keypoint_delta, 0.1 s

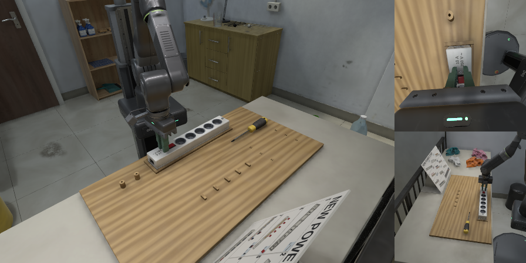R -130 483 600, 0 100 0, -67 0 74, 14. Base. Camera 556, -2 58 82, 100 3 0

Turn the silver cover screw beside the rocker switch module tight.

R503500499509501513490501484 B500500500
